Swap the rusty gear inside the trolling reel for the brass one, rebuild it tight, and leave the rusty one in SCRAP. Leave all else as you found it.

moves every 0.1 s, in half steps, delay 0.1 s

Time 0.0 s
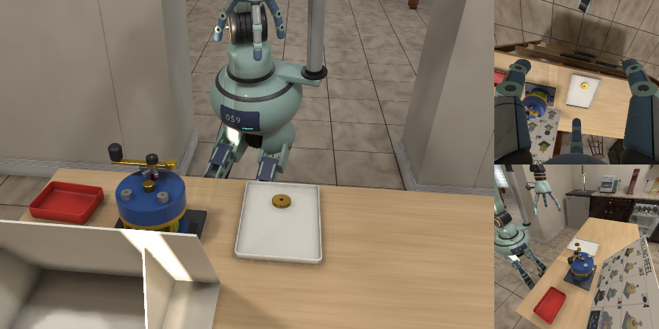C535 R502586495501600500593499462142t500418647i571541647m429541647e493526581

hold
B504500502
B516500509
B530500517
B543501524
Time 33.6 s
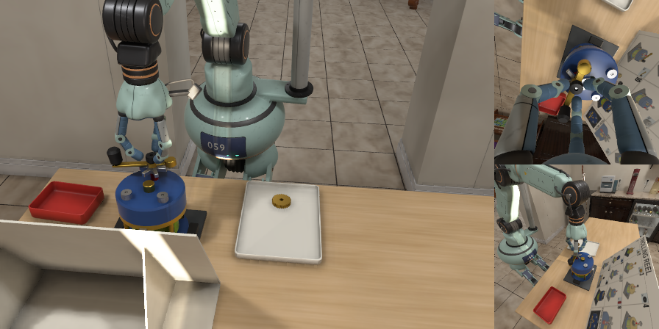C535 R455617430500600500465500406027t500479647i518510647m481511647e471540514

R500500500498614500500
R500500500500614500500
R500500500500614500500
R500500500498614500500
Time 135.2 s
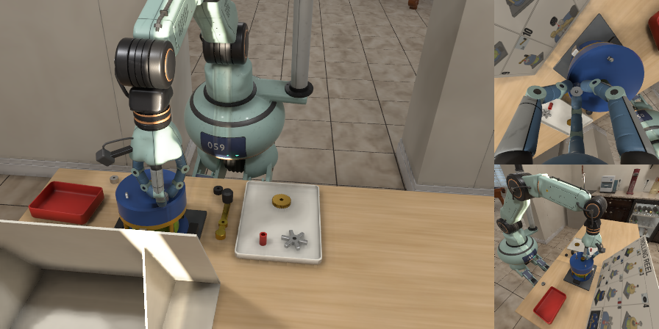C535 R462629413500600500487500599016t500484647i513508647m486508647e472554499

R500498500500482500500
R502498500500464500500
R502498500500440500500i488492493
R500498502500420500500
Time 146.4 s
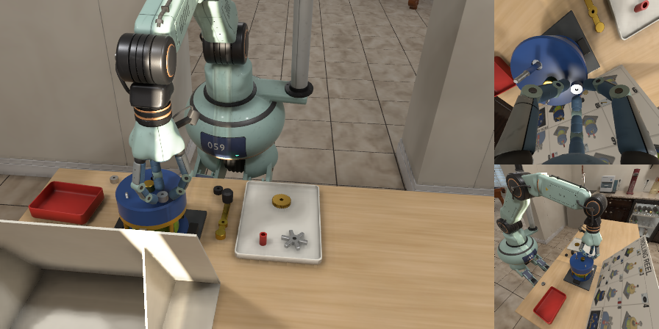C535 R462627414499600500527500404025t500479647i518510646m482510647e473553499

R500500498498618498500
R500498500498618500500
R500500500500618500500
R500500500500618500500
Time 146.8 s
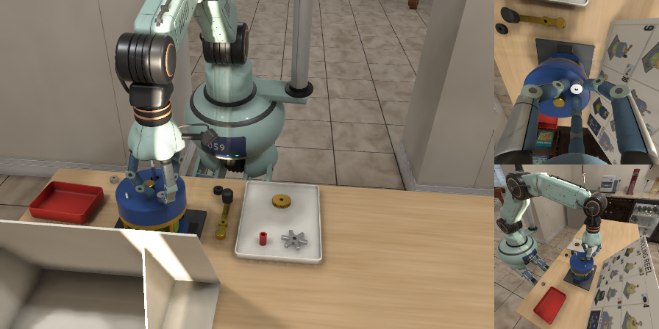C535 R462627413500600500441500419025t500479647i518510646m482510647e473553499

R500500500498618500500
R500500500498618500500
R500500500498618500500
R500500500498618500500
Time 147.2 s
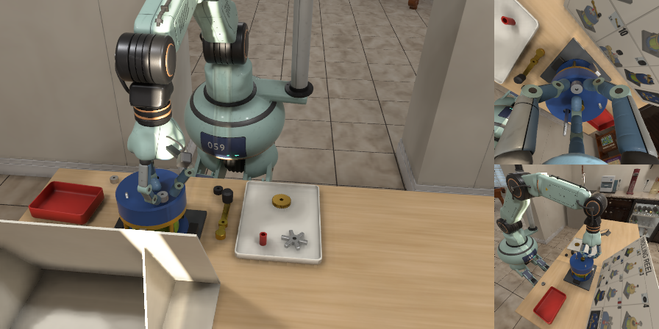C535 R462627413500600500401500484025t500479647i518510646m482510647e473553499

R500500500498618500500
R500500500498618500500
R500502500500616500500
R500506500500618500500
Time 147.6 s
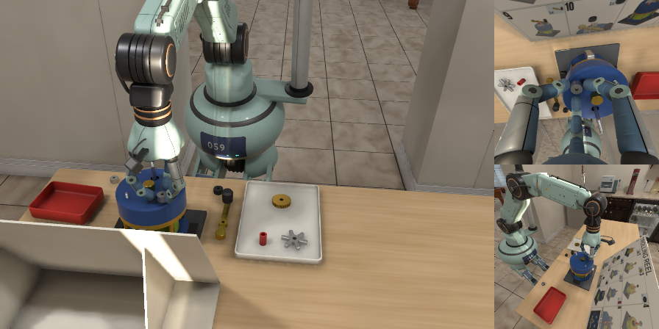C535 R462627413500600500434500575025t500479647i518510646m482510647e473553499

R500508500498610500500
R500504500498568500500
hold
R500500500500504500500
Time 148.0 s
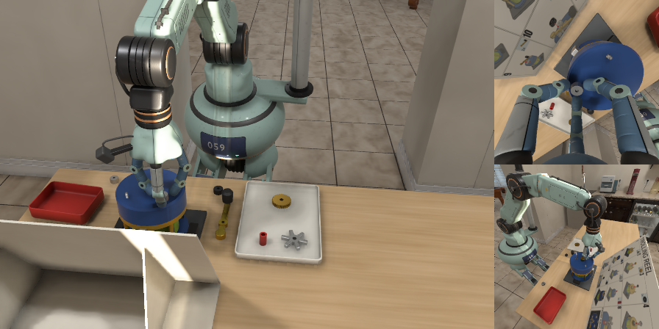C535 R462628413500600500492500600025t500479647i518510646m482510647e473553499

hold
hold
R500502500500482500500t500505500i496498500m505497500
R500504500500462500500
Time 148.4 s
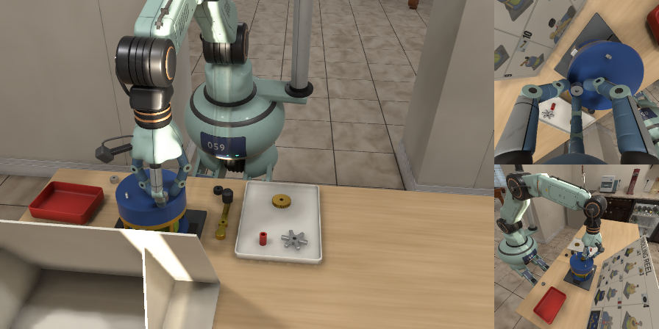C535 R462628413500600500490500600025t500480647i518510646m482510647e473553499

R500502500502440500500t500505500i496498500m505497500
R500500500502420500500t500505500i496498500m501500500
R500500500500400500500t500503499i497498499m505498498
R500500502500388500500t500507496i493494495m510495494
